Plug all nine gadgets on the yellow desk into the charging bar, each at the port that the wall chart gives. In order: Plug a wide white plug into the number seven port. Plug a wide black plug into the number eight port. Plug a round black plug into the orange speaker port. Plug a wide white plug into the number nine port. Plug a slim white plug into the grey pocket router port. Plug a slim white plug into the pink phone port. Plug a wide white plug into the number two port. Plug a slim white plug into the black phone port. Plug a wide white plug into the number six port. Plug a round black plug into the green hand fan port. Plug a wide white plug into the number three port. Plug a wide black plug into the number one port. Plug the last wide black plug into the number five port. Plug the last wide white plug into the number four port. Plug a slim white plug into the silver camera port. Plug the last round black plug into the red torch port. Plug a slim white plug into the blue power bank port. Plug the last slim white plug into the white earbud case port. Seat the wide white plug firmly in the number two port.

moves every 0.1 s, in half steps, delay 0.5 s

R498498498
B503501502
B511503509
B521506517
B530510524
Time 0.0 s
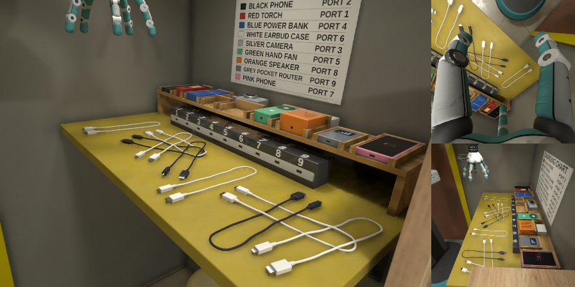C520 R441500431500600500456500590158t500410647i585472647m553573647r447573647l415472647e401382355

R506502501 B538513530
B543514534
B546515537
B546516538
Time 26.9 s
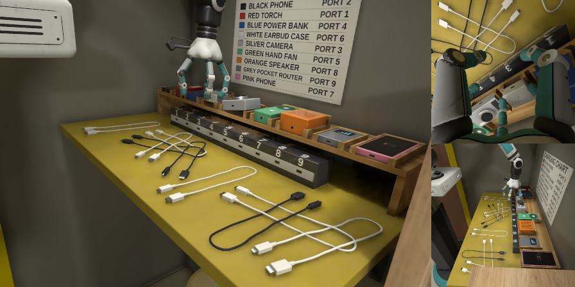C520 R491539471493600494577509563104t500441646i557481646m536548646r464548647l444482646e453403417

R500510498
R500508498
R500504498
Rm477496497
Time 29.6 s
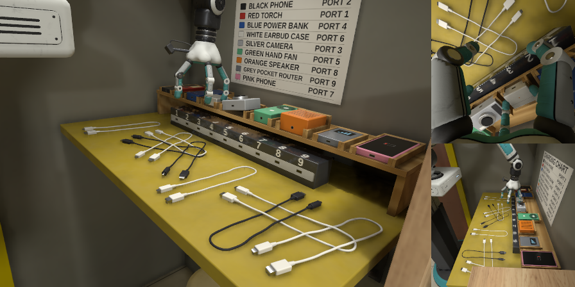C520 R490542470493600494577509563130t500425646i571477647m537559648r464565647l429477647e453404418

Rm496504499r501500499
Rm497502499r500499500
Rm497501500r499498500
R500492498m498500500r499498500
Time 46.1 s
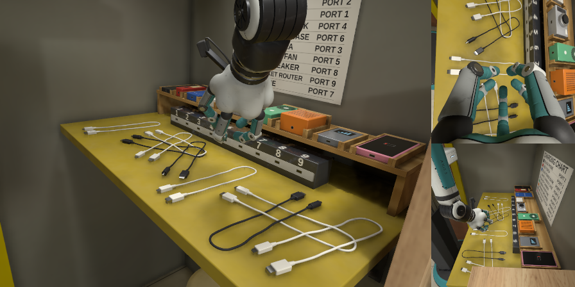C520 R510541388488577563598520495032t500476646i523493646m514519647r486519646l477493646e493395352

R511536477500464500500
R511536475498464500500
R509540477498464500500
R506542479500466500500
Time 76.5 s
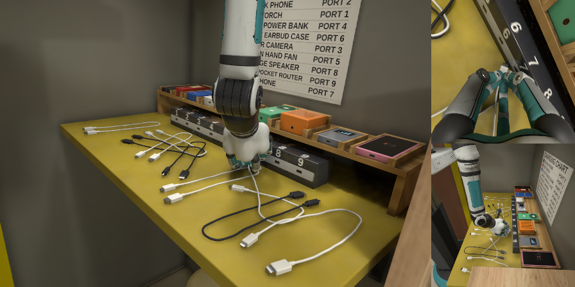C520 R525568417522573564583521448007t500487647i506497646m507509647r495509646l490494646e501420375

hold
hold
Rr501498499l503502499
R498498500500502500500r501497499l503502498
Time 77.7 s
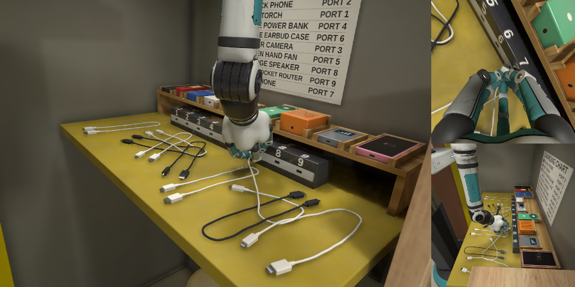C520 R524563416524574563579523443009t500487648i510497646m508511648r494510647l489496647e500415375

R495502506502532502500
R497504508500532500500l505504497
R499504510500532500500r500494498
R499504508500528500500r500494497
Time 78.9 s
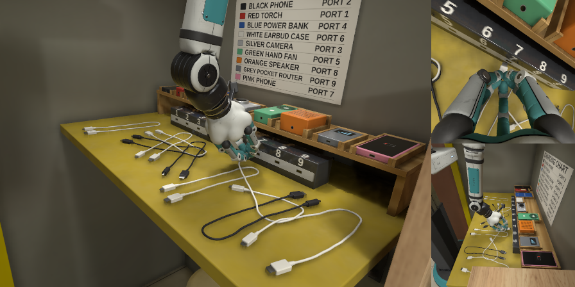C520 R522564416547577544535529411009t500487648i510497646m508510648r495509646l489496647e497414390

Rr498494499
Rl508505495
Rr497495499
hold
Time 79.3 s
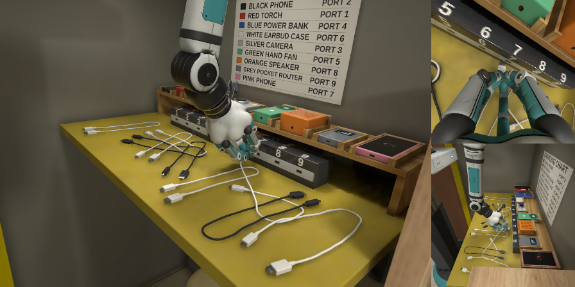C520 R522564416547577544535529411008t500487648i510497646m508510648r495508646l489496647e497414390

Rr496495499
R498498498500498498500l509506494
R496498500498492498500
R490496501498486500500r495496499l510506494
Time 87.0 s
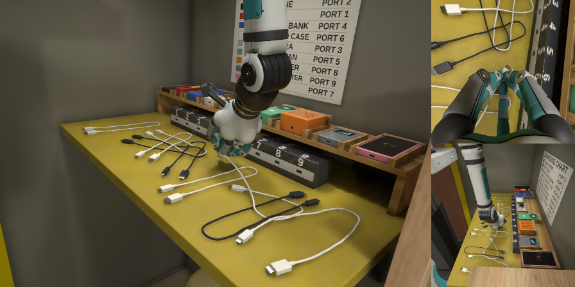C520 R509563418477579557597519512009t500488647i509497646m507510647r493510646l489496646e500415379

R500498496500508498500t500503498m497496498
R501496494502516498500
R501496490504526498500
R501496488504532496500m497496497
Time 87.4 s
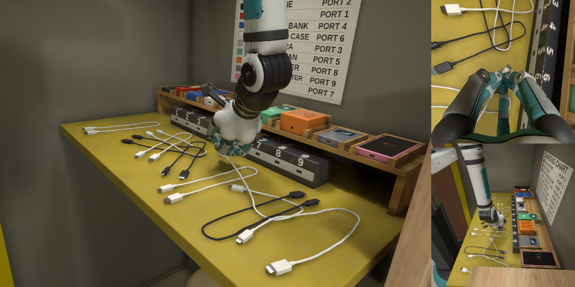C520 R509563418477579557597519512008t500489647i508497645m506510646r494510646l490496646e500415379

R501496488502526496500
R501496490502520496500
R501498494502520496500
R501498494502524496500
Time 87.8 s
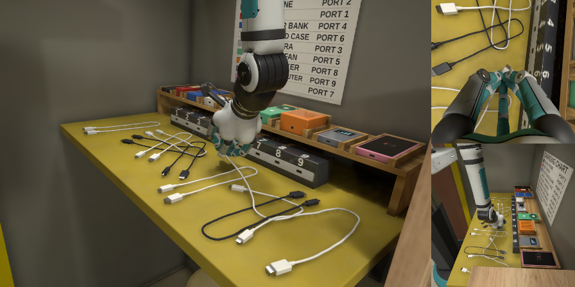C520 R510563417483578560598518504008t500488647i509497645m506510647r493510647l489496646e500414376

R501496490504530496500
R503494488504534496500
R505498493502536496500l503502498
R506500497500536496500
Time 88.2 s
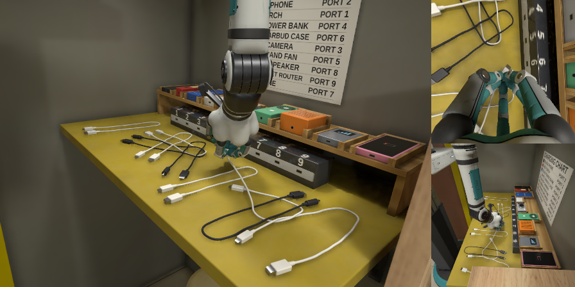C520 R511562415497577564598516485008t500488647i509497645m506510647r493510647l489496646e500413374

R506502501500536498500
R508502501500536500500
R508504501500536500500m496496497
R508504501500536500500
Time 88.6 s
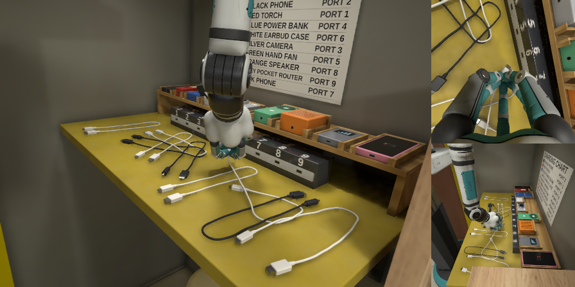C520 R512562413514575564592514463008t500488647i509497645m506510647r493510647l489496646e500413373

R508502503500534500500
R511502505500534498500
R513504512500532498500
R514504516500528498500
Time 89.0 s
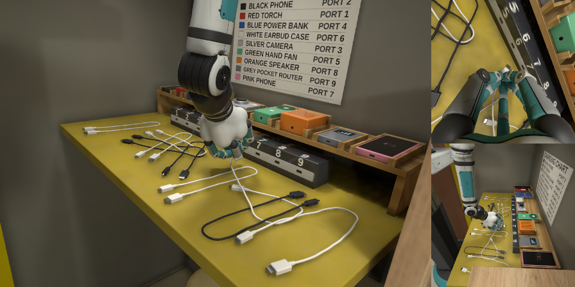C520 R515562413532575558578514439008t500488647i509497645m506510647r493510647l489496646e500414378

R512502515500522500500
R507502511500514500500
R504500504
Ri499501499
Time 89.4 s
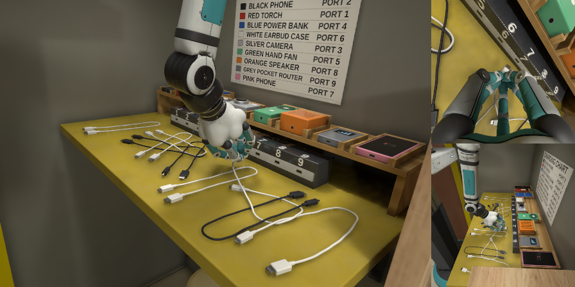C520 R518564414546575548560514421008t500488646i509497645m506510646r493510647l489496646e498415388

Rt500503498
hold
hold
hold
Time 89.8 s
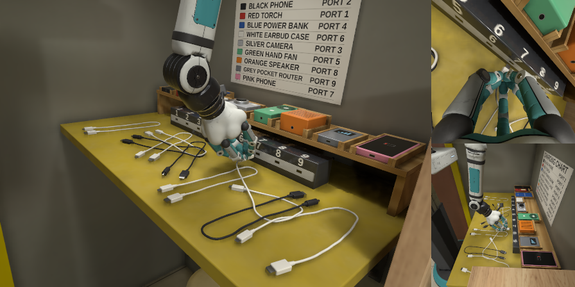C520 R521565417552575541548514413008t500488646i509497645m506510646r493510647l489496646e496416394

hold
R498500496
hold
R500498498
hold
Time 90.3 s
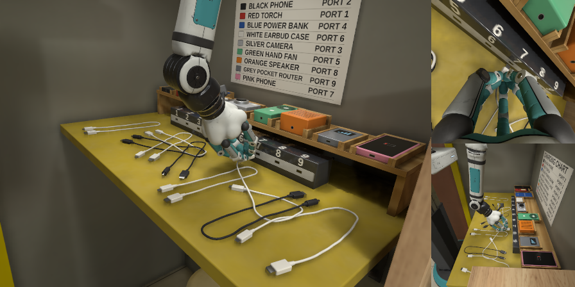C520 R521565417552575541548514413008t500488646i509497645m506510646r493510647l489496646e496416394

hold
R498498502496502498500
R500496504494502495500
R501496506493502493500
R504496504493504493500
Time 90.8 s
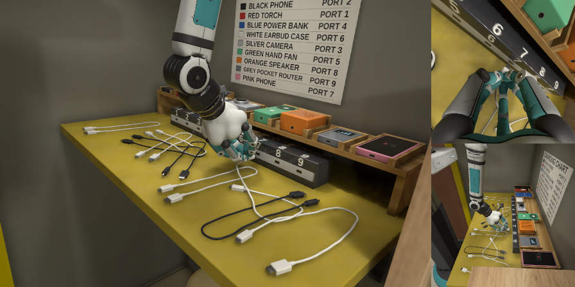C520 R521565417552575541548514413008t500488646i509497645m506510646r493510647l489496646e497416394

R506498505
R506498505498502498500
R504498502500500498500
R502498502
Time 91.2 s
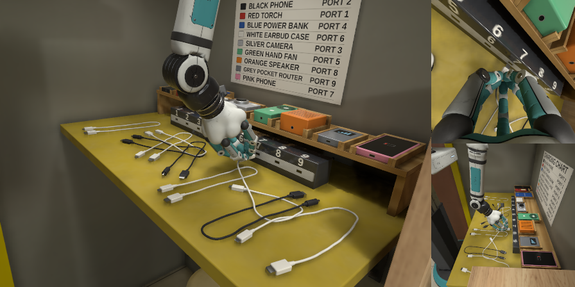C520 R521564418555575537548509412008t500488646i509497645m506510646r493510647l489496646e495416397

hold
Rr503496497
hold
hold
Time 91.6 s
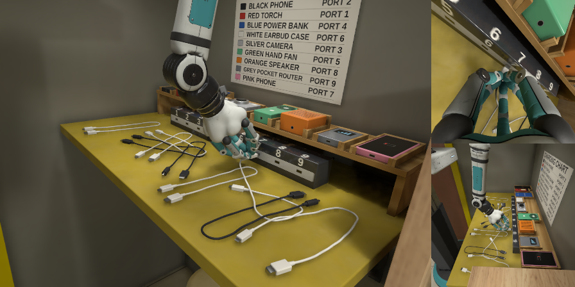C520 R523564419557574535546506412008t500488646i509497645m506510646r493510647l489496646e494416400

R502498500
hold
R504498502
R507498505
R509496507
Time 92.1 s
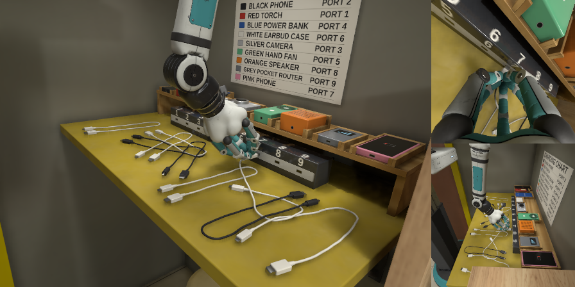C520 R523564419557574535547506412009t500488646i509497645m506510646r493511647l489496646e494416400

R511496507
R513496508
R515496508m496496498
R515496508
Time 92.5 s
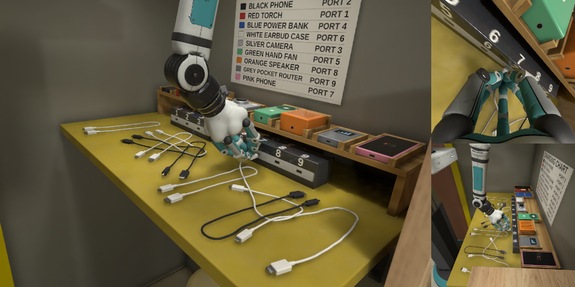C520 R523564419557574535547506412008t500488646i509497645m506510646r493510646l488497646e494416400

hold
Ri499501499
hold
R512498503
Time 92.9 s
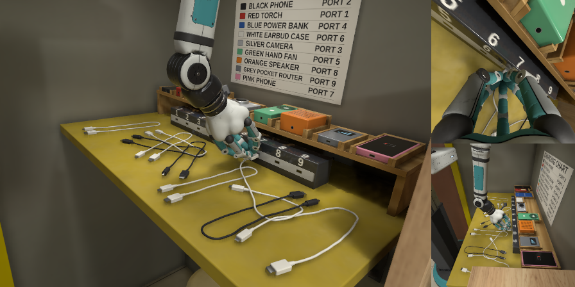C520 R524564421556575535547506412007t500488646i509497645m506510646r493509646l484497647e494415400

hold
hold
R508496499
R502496496i499501499
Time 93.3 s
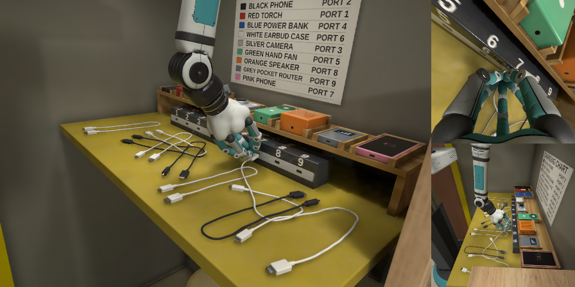C520 R524564421556575535547506412007t500489646i509497645m505509647r492509646l483497648e494415401

R502498496t500501499i501501500m498498498r502499499l508500497
R502498496t500498500i504500501m499500499r500502500l504500498
R500496496t500494501i509498502m502504500r498505501l499499499
R497494494t500496501i506499502m501502500r499503501l501500499
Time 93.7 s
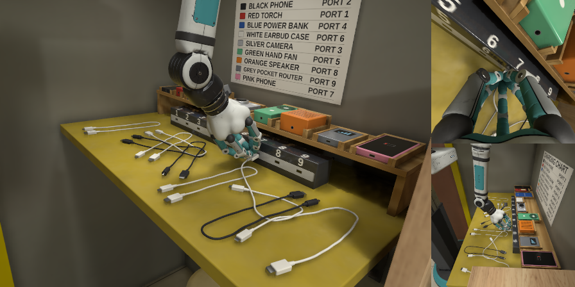C520 R524564421556575535547506412007t500489646i509497645m505509647r492509646l483497648e494415401

R491492489502498502500t500495500i506498501m502504500r498505500l498499499
R485488486504494504500t500498500i502499500m501502500r499502500l499499500
R482482482507490509500t500496500i504498500m504504500r497504500l496498500
R478476477509488511500t500498500i501499500m503502500r499502500l498499500
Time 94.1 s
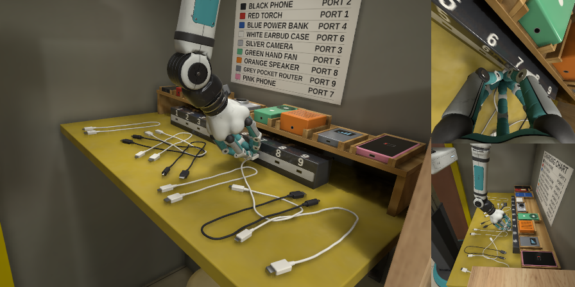C520 R524564420557574535547506412010t500486646i513497646m506510646r491510646l485496647e494415400

R477468475509488513500t500496500i504498500m504504500r497504500l495498500
R476464477509488513500t500495500i505498500m504505500r497505500l494498500
R483476486505492507500i504498500
Rm503503500
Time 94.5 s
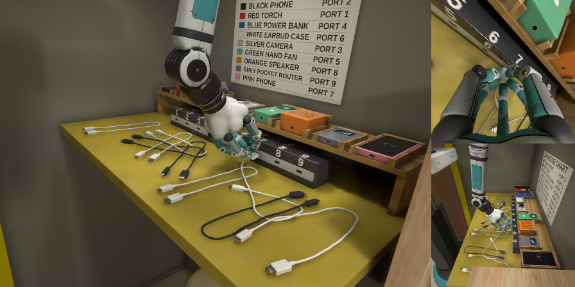C520 R522561418552575540550511414019t500482646i518495647m508514646r490514646l484495646e495412395

R500498500
hold
hold
R506504503502502500500
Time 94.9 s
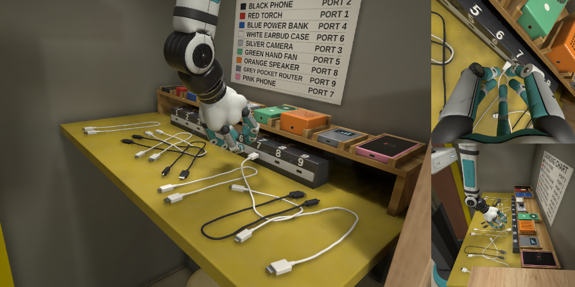C520 R517555414543577547555519419030t500476646i523493646m512518646r487519646l478493646e496405385

R517510510
R528518517504504498500
R536522520504506496500t500501500i499500500m500499500r500499500l501500500
R526524515502506498500t500503499i496501499m498497499r502497499l504501499
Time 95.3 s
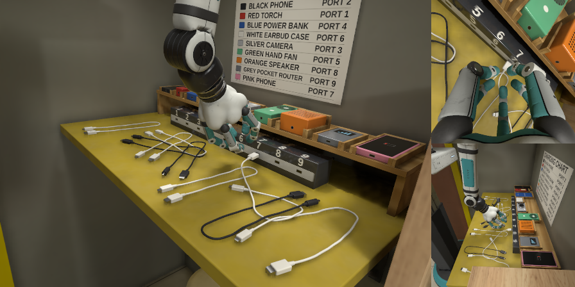C520 R517555414543577548555519419033t500476646i523493647m514520646r486520646l477492646e496405385

R515522508502504498500t500501500i499500500m500499500r500499500l501500500
R506520503t500502499i497501499m499498499r501498499l502501499
R502518500t500500501i501500501m501500501r500500501l499500501
R500514500
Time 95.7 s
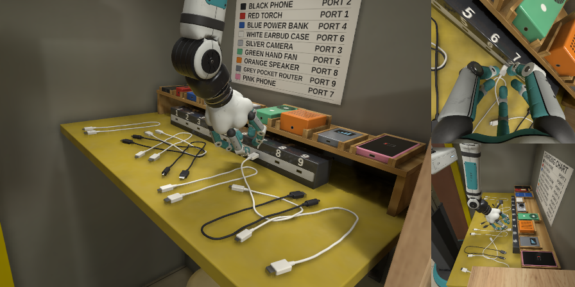C520 R523559417545575548553521418033t500476646i523493647m514520646r486520646l477492646e497410388

R500508500t500499501
R498504500
hold
hold
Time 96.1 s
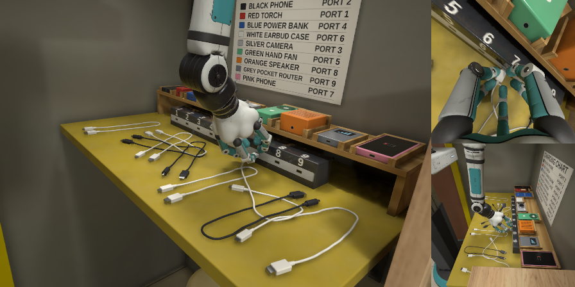C520 R525564419547574548552521417029t500478646i521493646m513518646r487518646l479493646e498416389

R496502496t500503500i497501500m498499500r502498500l502501500
R495506493t500506500i494502500m496496500r504495500l505502500
R493506493t500509500i491503500m494493500r505493500l508503500
R494504495t500506500i494502500m494491500l511503500
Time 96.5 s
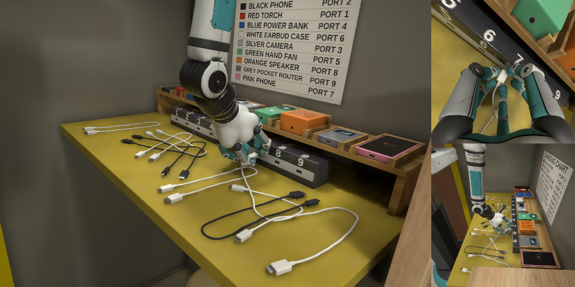C520 R526565419547574548552521417030t500477647i522493647m514518647r487518647l478493647e498417389

Rt500506499i493502499m497495499r504495499l506502499
R498500498t500502499i496501499m498497499r502497499l502501499
Rt500506498i493502497m496495497r504494497l506503496
R498498500500502500500t500509496i490503495m493491494r506490494l511504494
R498494502500510500500i492503495
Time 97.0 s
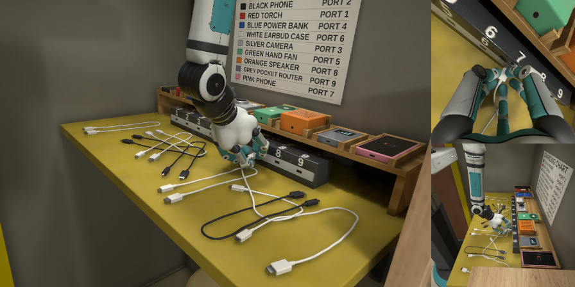C520 R525567418547574548552521417018t500484647i516495648m510514647r490514647l483494647e499419388

R497490506500516500500t500506497i496501497m495493496r504493496l508503496
R501490508500512500500i497501498
R507494509t500506497i497501498m495493495r504492495l507503496
R511496509t500507497i496501498m494492495r505491495l508504496
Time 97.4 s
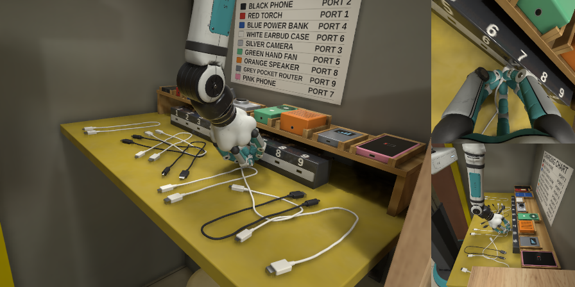C520 R524567418547574548552521417013t500486647i510497646m508511647r492512647l486495647e498419389

R513496510t500507496i495501497m494491494r505490494l509504495
R515494510500500498500
R517496512
hold
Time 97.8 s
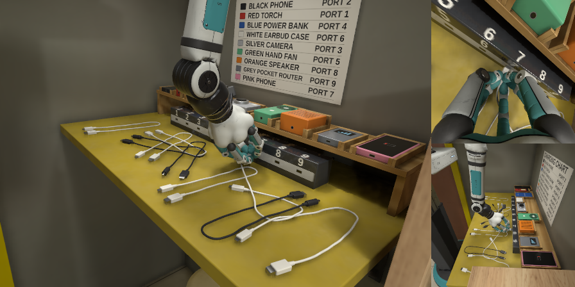C520 R524566419550575544544521413011t500487647i508498644m508511647r493512647l488495646e497417393

hold
hold
R506496503t500511494i489503493m491485490r510485489l516507490
R500496498t500514492i485504490m489482487r513481486l520508487
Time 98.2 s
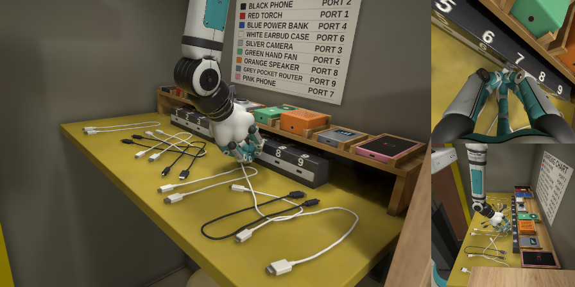C520 R525565420550575543544521413010t500488646i507498644m506511646r493511647l488494647e497417394

R498498498t500509494i491502494m492486490r509486490l515507490
R498498498t500501499i501498501m498495497r503495497l506504497
R496494496t500493501i510495504m504502500r497503500l496501500
R493492493t500496502i509496504m503501501r497502501l498502500
